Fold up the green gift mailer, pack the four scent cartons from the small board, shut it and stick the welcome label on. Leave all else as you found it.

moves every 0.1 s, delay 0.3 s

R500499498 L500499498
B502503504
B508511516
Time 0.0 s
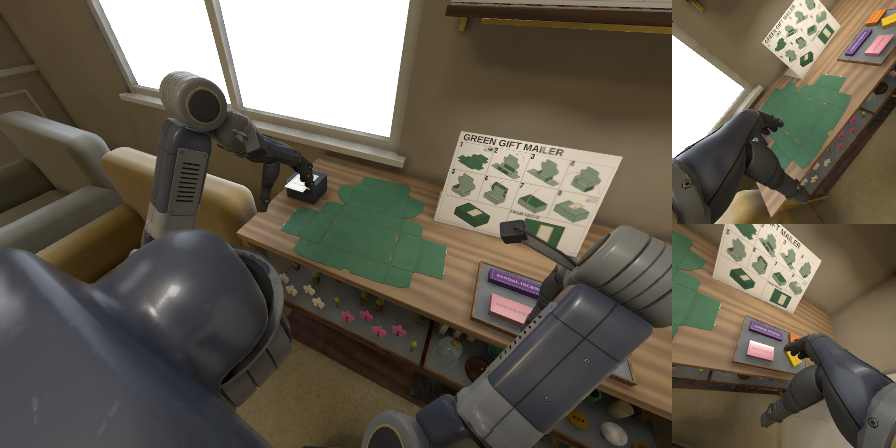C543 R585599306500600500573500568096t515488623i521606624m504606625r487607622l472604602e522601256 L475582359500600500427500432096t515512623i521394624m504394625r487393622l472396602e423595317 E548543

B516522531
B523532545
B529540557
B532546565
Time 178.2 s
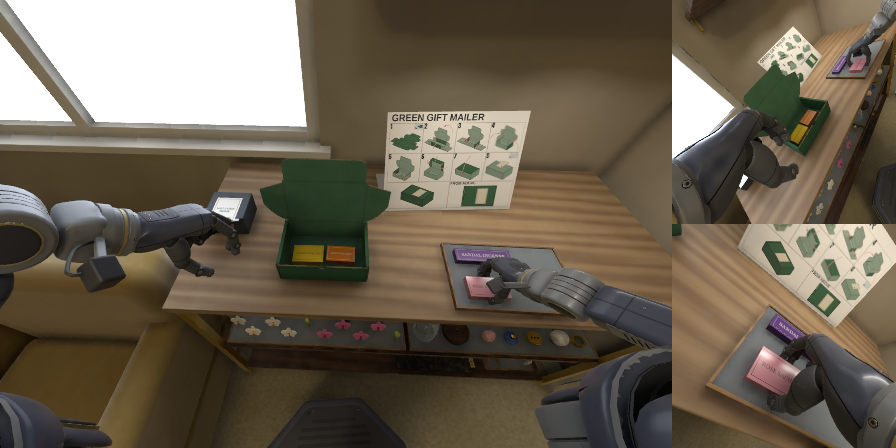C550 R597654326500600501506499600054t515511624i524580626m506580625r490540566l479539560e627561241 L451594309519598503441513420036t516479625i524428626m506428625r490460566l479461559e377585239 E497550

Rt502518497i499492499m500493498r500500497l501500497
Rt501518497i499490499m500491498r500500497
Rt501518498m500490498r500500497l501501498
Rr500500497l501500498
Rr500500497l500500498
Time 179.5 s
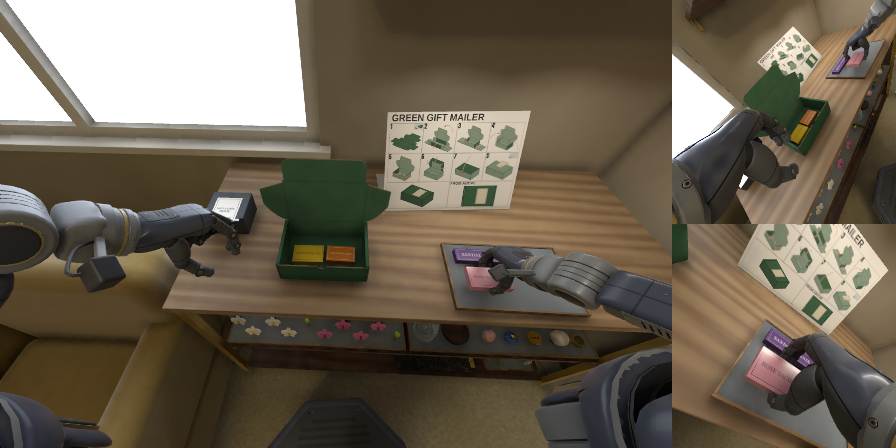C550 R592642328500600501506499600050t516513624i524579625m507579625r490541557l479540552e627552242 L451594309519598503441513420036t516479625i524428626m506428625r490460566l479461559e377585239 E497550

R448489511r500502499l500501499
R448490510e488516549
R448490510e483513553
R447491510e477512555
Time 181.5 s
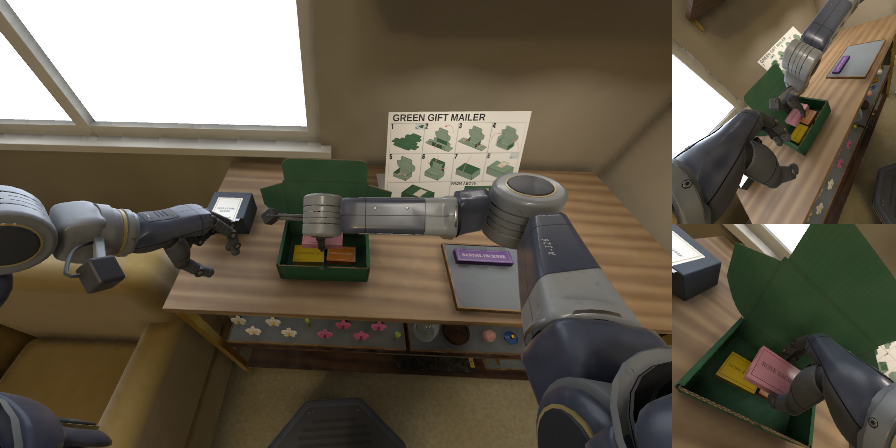C550 R492633350500600501504499600050t516513624i524579625m507579625r490543556l478542551e570572316 L451594309519598503441513420036t516479625i524428626m506428625r490460566l479461559e378585238 E497550

R501515501
R501530503
R501532503
R501528502e497513497
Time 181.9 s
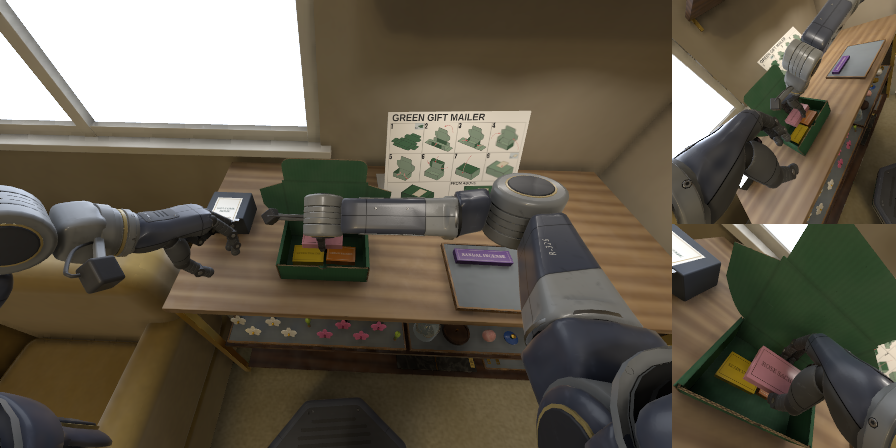C550 R492633350500600501504499600050t516513624i524579625m507579625r490543556l478542551e570572316 L451594309519598503441514420036t516479625i524428626m506428625r490460566l479461559e378585238 E497550

R501522500e497508498
R501517499
R501509499
hold
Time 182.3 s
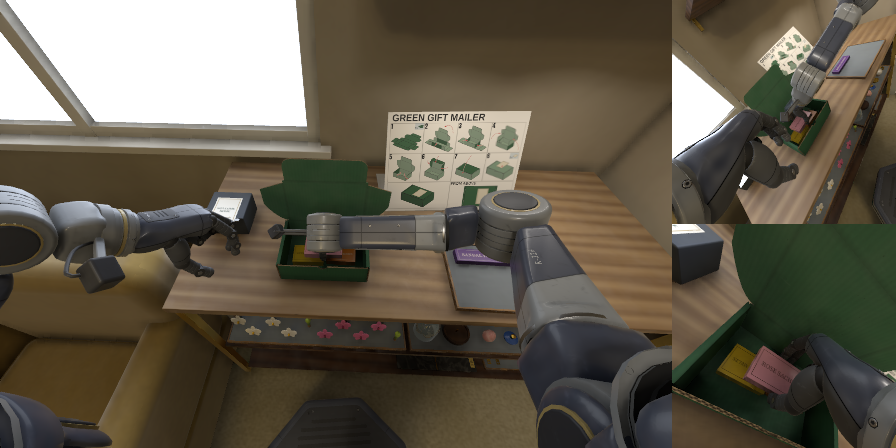C550 R492647351500600501504499600050t516513624i524579625m507579625r490543556l478542551e568579314 L451594309519598502441513420036t516479625i524428626m506428625r490460566l479461559e378586238 E497550

hold
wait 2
Rt500514498i500493499m499494499
Rt500505500i500498500m500498500
Rt500499500i500501500m500501500
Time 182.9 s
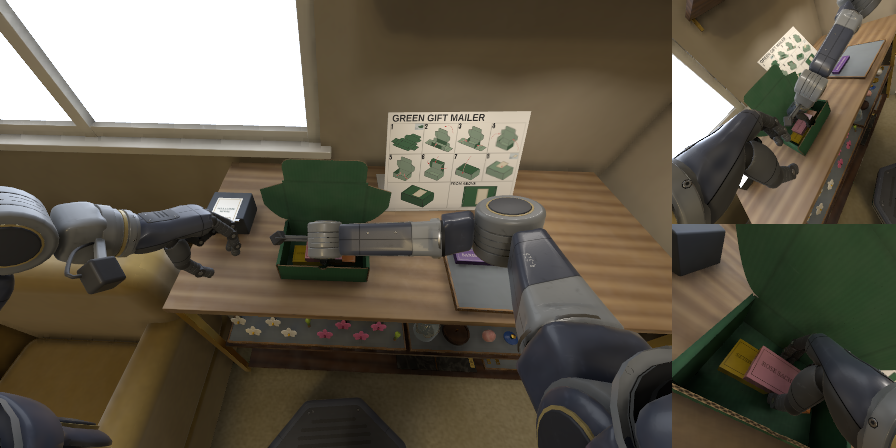C550 R492651351500600501504499600050t516513624i524579625m507579625r490543556l478542551e568581314 L451595309519598503441514420036t516479625i524428626m506428625r490460566l479461559e378586238 E497550

Rt500498500i500502500m500502500
Rt500498500i500503500m500503500
hold
Rm500501500
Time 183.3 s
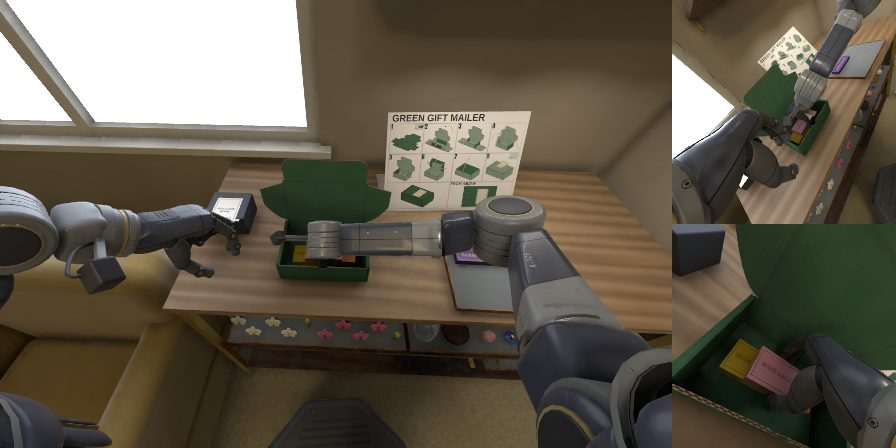C550 R492651351500600501504499600053t515512625i524580625m507580625r490543556l478542551e568581314 L451595309519598503441514420036t516479625i524428626m506428625r490460566l479461559e378586238 E497550

R501500499r500499502l500499501
R501497499r500498506l501498505
R501480497r500499504l500499503
R502462496t500501500r500497504l501499505e506482504
R506457494r500498504l501499504e509477504
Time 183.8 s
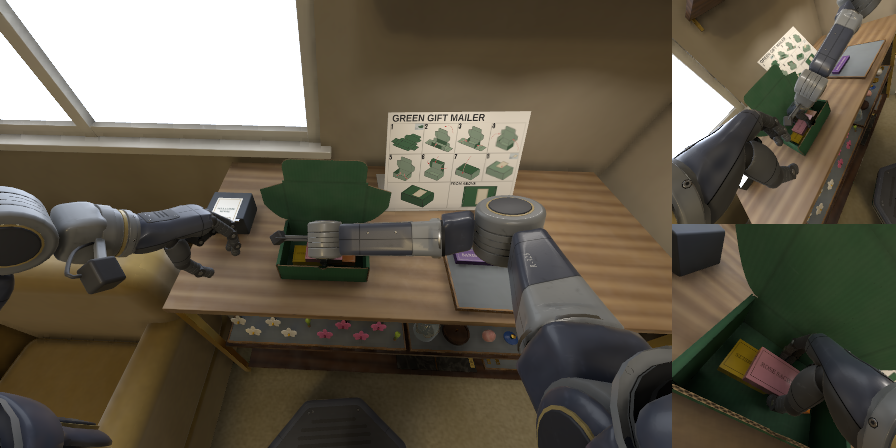C550 R492651352500600501504499600057t515510625i524582625m506583625r490543556l478542551e568581314 L451595309519598503441514420036t516479625i524428626m506428625r490460566l479461559e378586238 E497550

R513462494e515479501
R530476494l500500502e531488493
R546490494r500500502e543494485
R556498495l500500501e552496477
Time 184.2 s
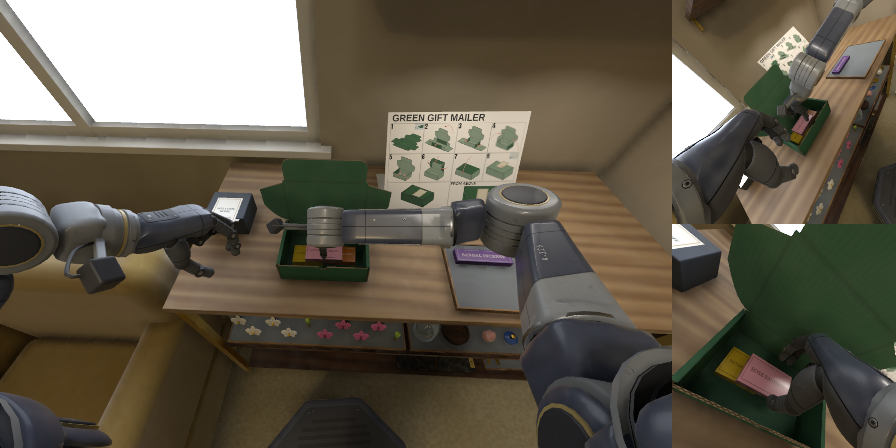C550 R493638350500600501504499600057t515511625i524583625m506583625r490540562l479540557e570575315 L451594309519598503441514420036t516479625i524428626m506428625r490460566l479461559e378586238 E497550

R558500496r500501501e553497471
R558501496r500501501e549495467
R558502497500501500500e546493463
R558502498e543492459
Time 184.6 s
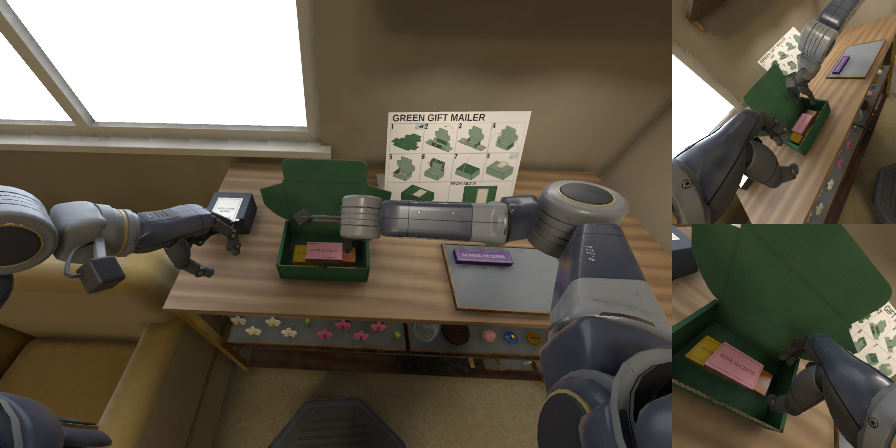C550 R511631348500600501504499600057t515511625i524583625m506583625r490539565l478539559e588571309 L451594309519598503441514420036t516479625i524428626m506428625r490460566l479461559e378586238 E497550

R558503499e538492457
R558504500e533491456
R557504501e527491457
R557505501e521489460
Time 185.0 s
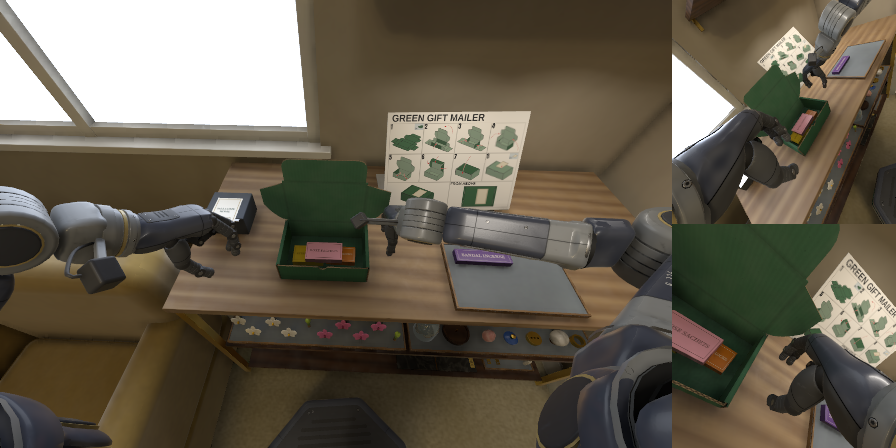C550 R536633348499600501504499600057t515511625i524583625m506583625r490540566l479539559e609568293 L451595309519598502441514420036t516479625i524428626m506428625r490460566l479461559e378586238 E497550

R557506501e517489462
R557506502e513489466
R557506502e509487472
R554507502
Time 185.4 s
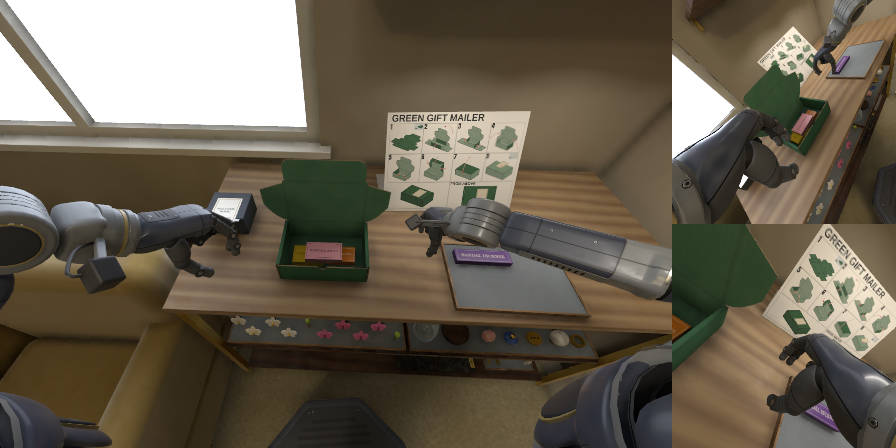C550 R561635348499600501504499600057t515511625i524583625m506583625r490540566l479539559e621564274 L451595309519598503441513420036t516479625i524428626m506428625r490460566l479461559e377586238 E497550

R550507502
R545507500499500500500
R540506500e501490494
R524503500
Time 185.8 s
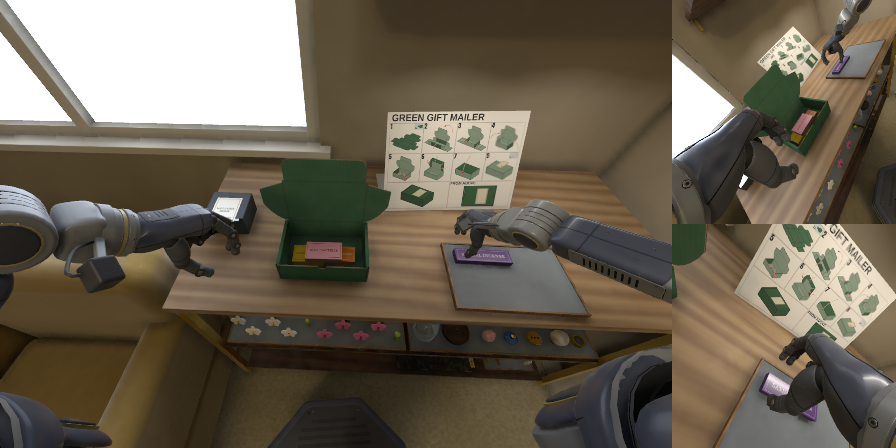C550 R585637350499600501504499600057t515511625i524583625m506583625r490540566l479539559e625559261 L451594309519598503441513420036t516479625i524428626m506428625r490460566l479461559e377586239 E497550

hold
R500500499
R499499499
R500501499
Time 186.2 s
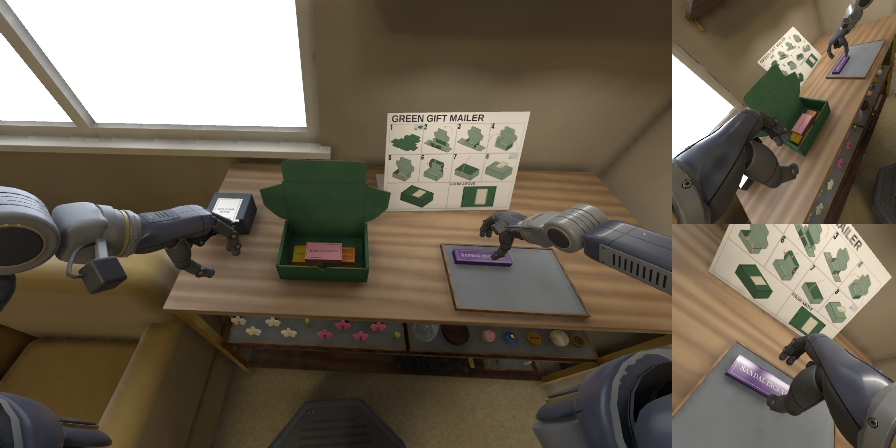C550 R602641350499600500504500600057t515511625i524583625m506583625r490540566l479539559e626556257 L451595309519598502441513420036t516479625i524428626m506428625r490460566l479461559e377586238 E497550

R502511498500501499500
R504521498
R503522499
R502520499
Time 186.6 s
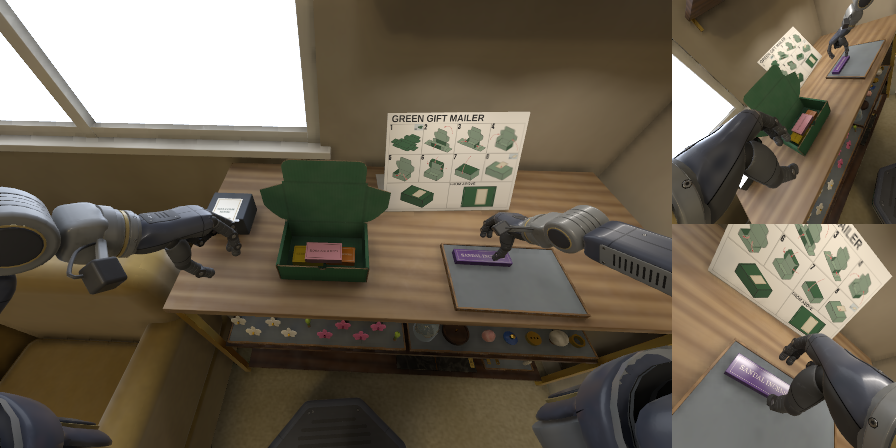C550 R602642350500600500505500600057t515511625i524583625m506583625r490540566l479539559e626556257 L451595309519598503441513420036t516479625i524428626m506428625r490460566l479461559e377586238 E497550

R500518498
R500515499e499511502
R499508499e499505504
hold
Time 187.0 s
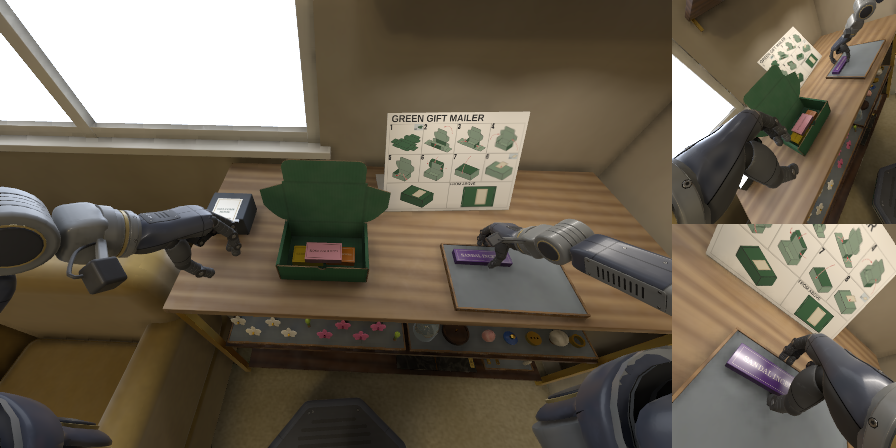C550 R603652350500600500505500600057t515511625i524583625m506583625r490540566l479539559e626563258 L451595309519598503441513420036t516479625i524428626m506428625r490460566l479461559e377586238 E497550

R500499499
hold
Rt500504500i500496500m500496500
Rt500505500i500495500m500495500
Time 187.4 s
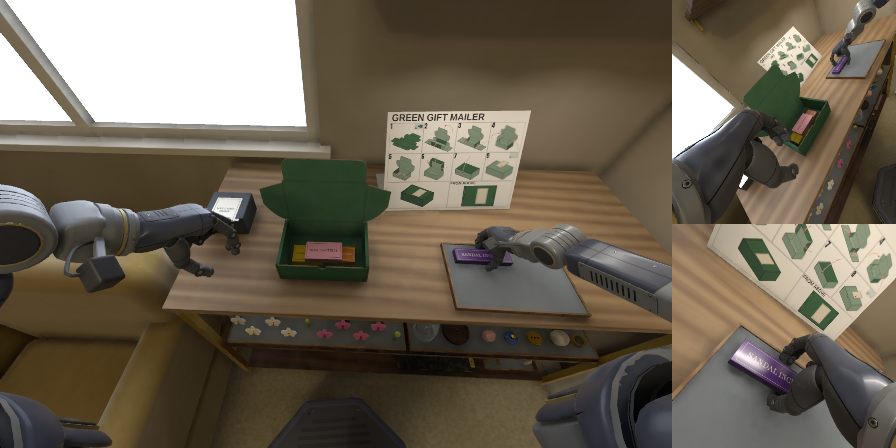C550 R603654350500600500505500600057t515511625i524583625m506583625r490540566l479539559e625565258 L451594309519598503441513420036t516479625i524428626m506428625r490460566l479461559e377585239 E497550

Ri500495500m500495500
Rt500504500i500495500m500495500
Rt500504500i500495500m500495500
Rt500504500i500495500m500495500
Rt499504500i500495500m500495500
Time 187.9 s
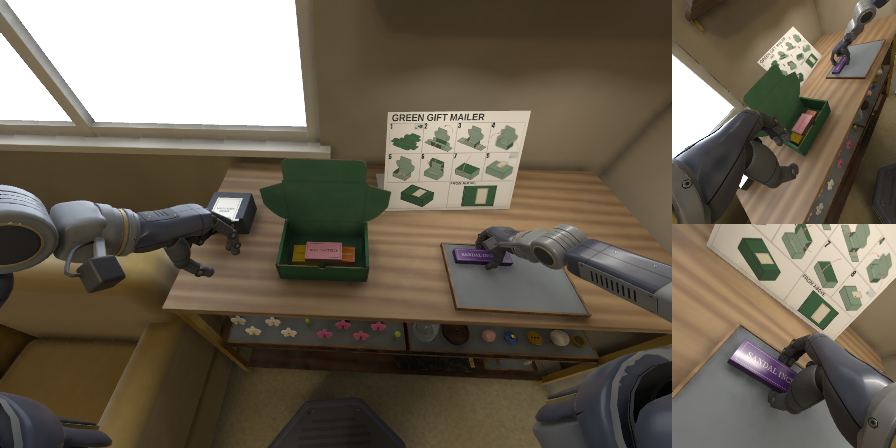C550 R603654350500600500505500600047t515515625i524577625m506577625r490540566l479539559e625565258 L451594309519598503441513420036t516479625i524428626m506428625r490460566l479461559e377585239 E497550

Rt499505500i500495500m500495500
Rt500501500i499500500m500499500
Rt501507499i499498500m500498499r500500499
Rt501514497i499495499m500495498r500500497l500500497
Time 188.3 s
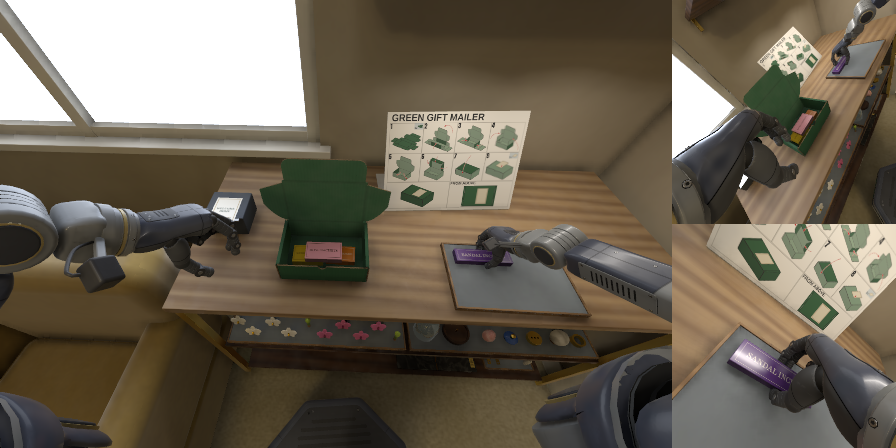C550 R603654350500600500505500600038t515519625i524572625m506572625r490540566l479539559e625565258 L451594309519598503441513420036t516479625i524428626m506428625r490460566l479461559e377585239 E497550

Rt501518496i500492498m500492497l501500497
Ri500492498r500500497
Rt501517496i499490498m499490497r500500497l501501498
Rl501500498
Rr500500497l500500498
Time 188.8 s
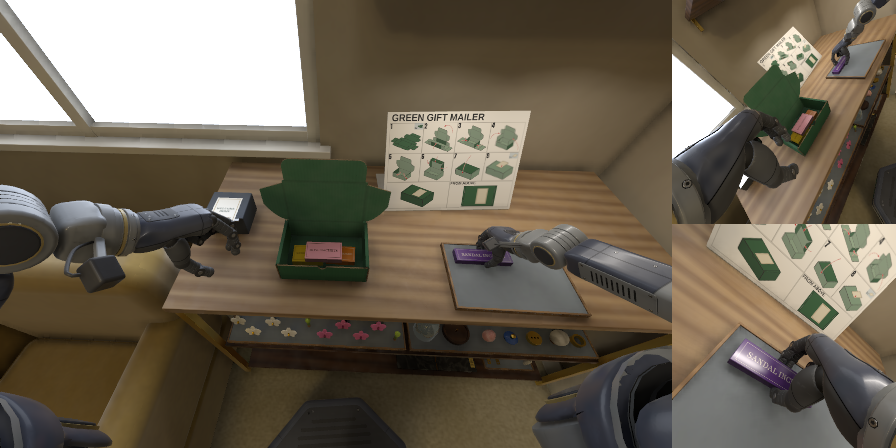C550 R603654350500600500505500600035t515521624i524571625m507571625r490540563l479539557e625565258 L451594309519598503441513420036t516479625i524428626m506428625r490460566l479461559e377586239 E497550

R500497499r500500497l500500498
R499484499
R496470499t501518496r500501497l500501498
R486469499
R473475499500501500500e499490504
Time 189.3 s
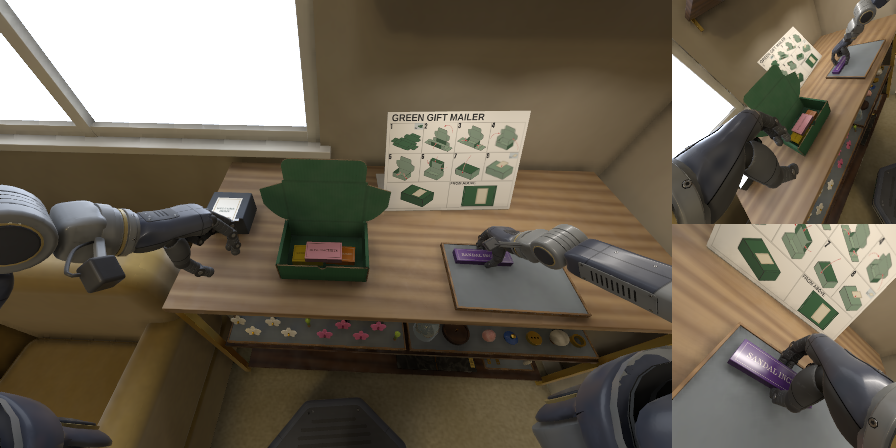C550 R603654350500600500505500600035t515521624i523570625m506570625r490540560l479540554e626565258 L451594309519598503441513420036t516479625i524428626m506428625r490460566l479461559e377585239 E497550

R459482499r499501499l500501499e498499510
R449487499e497507515
R444489498e495511521
R444489498r500502499e492511527
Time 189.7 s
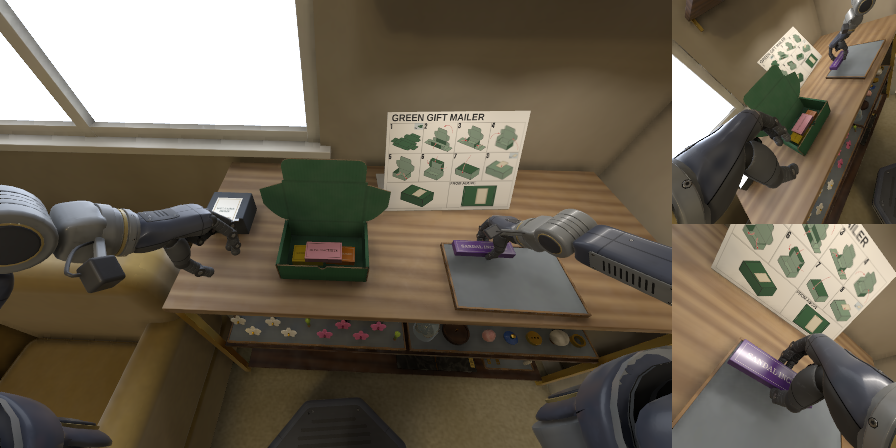C550 R597642350500600500506500600035t515521624i523570625m506570625r490541557l479541552e626559258 L451594309519598503441513420036t516479625i524428626m506428625r490460566l479461559e377586239 E497550

R444490497500500501500e490510530
R445490497501500501500e487508533
R445492497e483509537
R445493497e477511541
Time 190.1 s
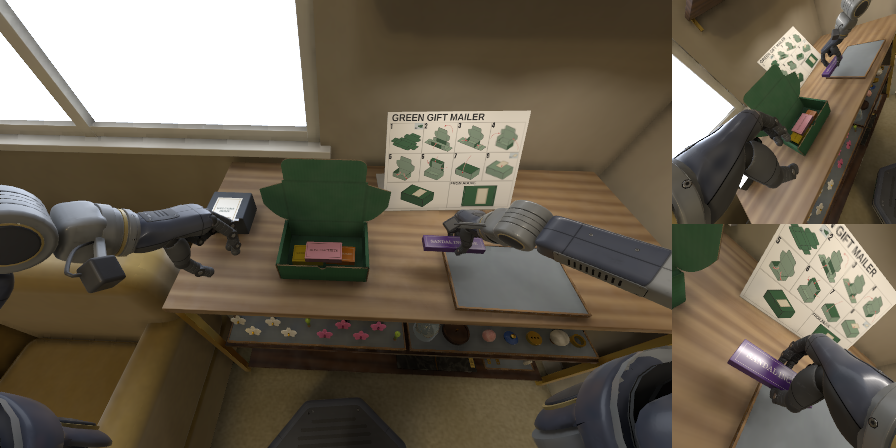C550 R574637349500600500506500600035t515521624i523570625m506570625r490542556l478542551e624563266 L451594309519598503441513420036t516479625i524428626m506428625r490460566l479461559e377585239 E497550

R444493498e473509543
R444494498e468509543
R444496499e463509542
R444498499500499500500e459507540
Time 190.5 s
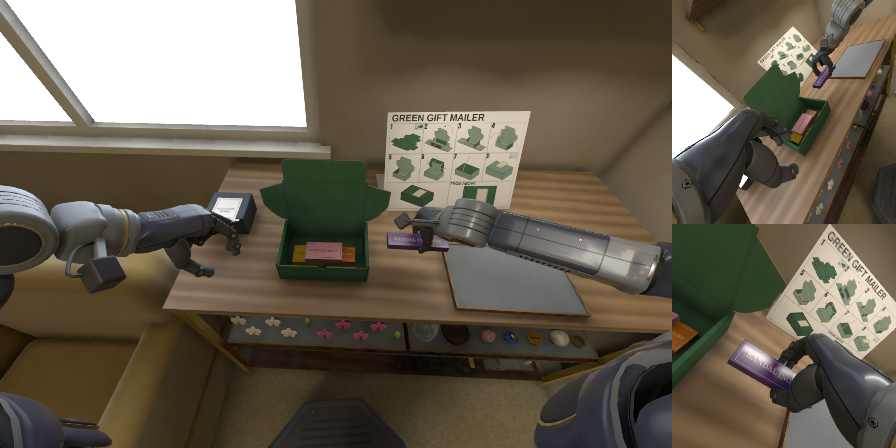C550 R553634348499600501506499600035t515521624i523570625m506570625r490543556l478542551e616567282 L451595309519598503441513420036t516479625i524428626m506428625r490460566l479461559e377586239 E497550

R445499501e455505537
R445499502500499500500e453506532
R448501503e452505527
R452503504500499500500e454505521
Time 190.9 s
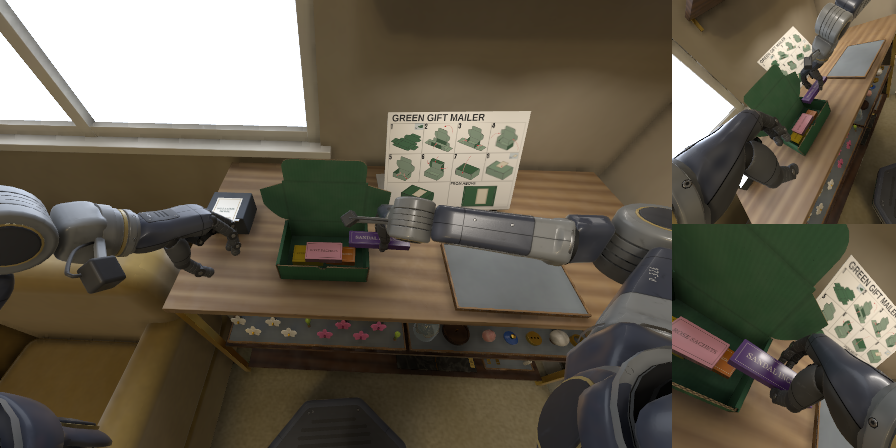C550 R525632348499600501506499600035t515521624i523570625m506570625r490543556l478542551e600571300 L451594309519598503441513420036t516479625i524428626m506428625r490460566l479461559e377586238 E497550

R456503505500499499500e456503517
R462503504e461503512
R478501502
hold
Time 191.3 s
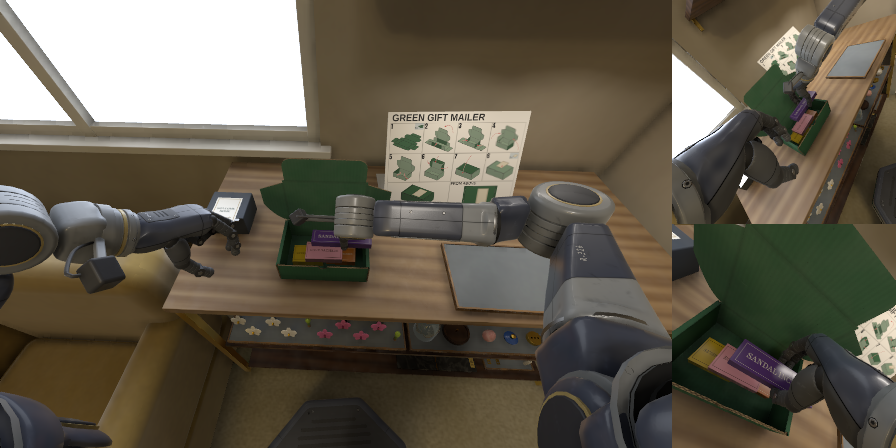C550 R503633349500600500505500600035t515521624i523570625m506570625r490543556l478542551e580573312 L451594309519598502441513420036t516479625i524428626m506428625r490460566l479461559e378586238 E497550

R501499499
hold
R501501500
R504510502
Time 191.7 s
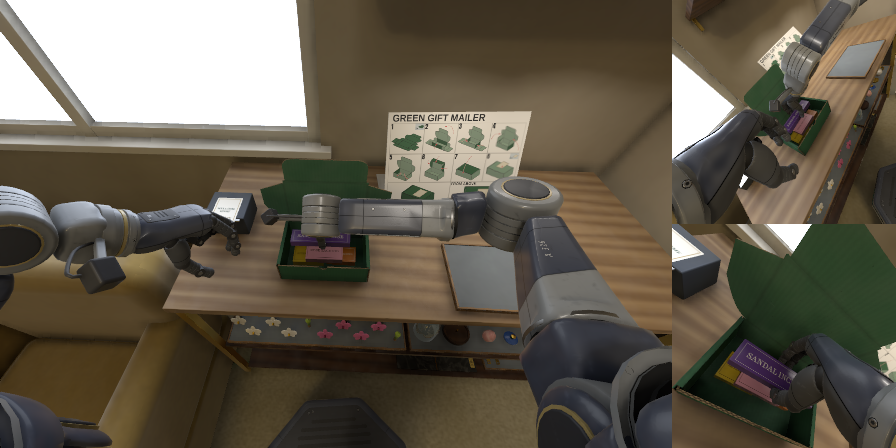C550 R492634351501600500504500600035t515521624i523570625m506570625r490543556l478542551e569574315 L451595309519598502441514420036t516479625i524428626m506428625r490460566l479461559e378586238 E497550

R506520503500499500500
R505523502
R503520502e499508498
R502517501e498506499
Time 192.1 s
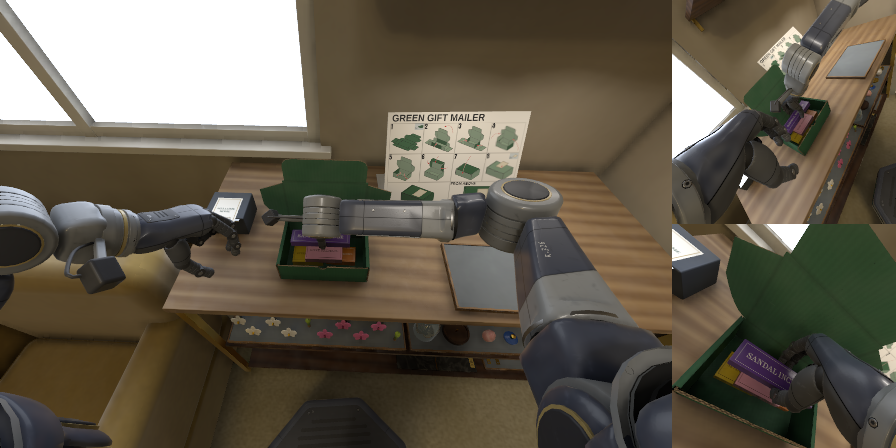C550 R492636351501600501504499600035t515521624i523570625m506570625r490543556l478542551e569575315 L451595309519598503441514420036t516479625i524428626m506428625r490460566l479461559e378586238 E497550

R501514499e498506499
R500508499
hold
R501500499
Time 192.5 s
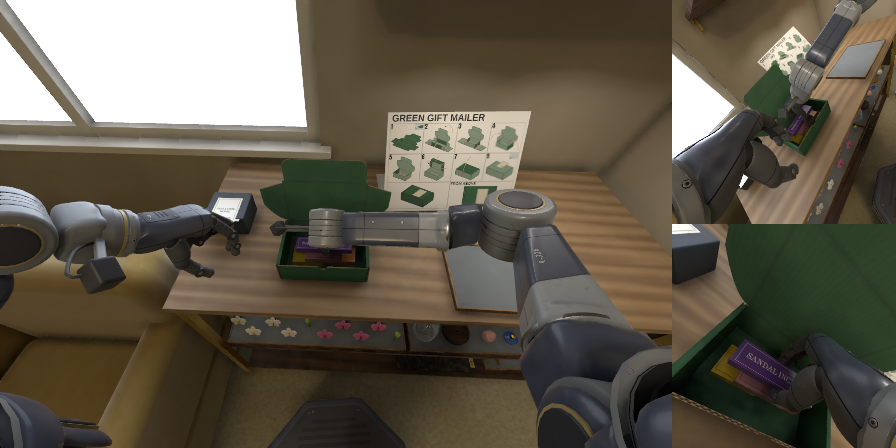C550 R494645352501600500503500600035t515521624i523570625m506570625r490543556l478542551e569579314 L451594309519598503441514420036t516479625i524428626m506428625r490460566l479461559e378586238 E497550

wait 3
Rt501509498i500495499m500496499
Rt500499500i500499500m500499500
Rt500499500i500502500m500501500
Rt500498500i500503500m500503500
Rt500497500i500504500m500504500
Rt500493500i500508500m500509500r500499502l500499501
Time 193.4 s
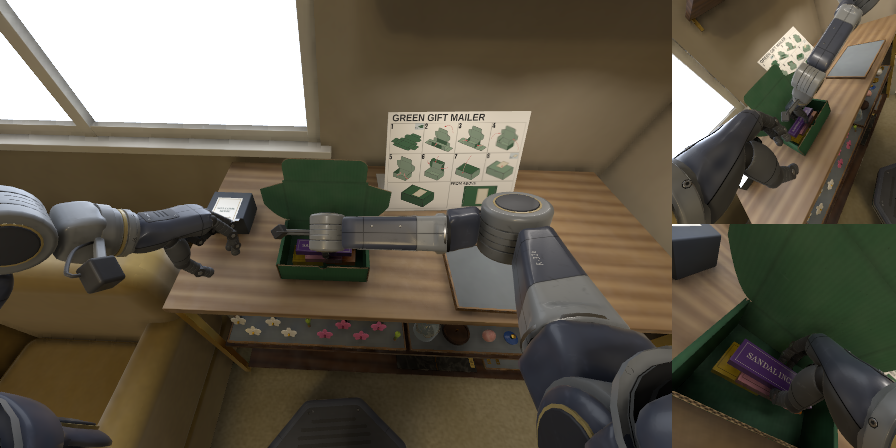C550 R494647352501600501503499600037t515519624i524571625m506571625r490543556l478542551e569580314 L451594309519598503441513420036t516479625i524428626m506428625r490460566l479461559e378586238 E497550

Rt500493500i500509500m500509500r500496504l500499504
Rr500499505l500499503
Rm500503500r500499503l501499505
Rr500501504
Rl501499504
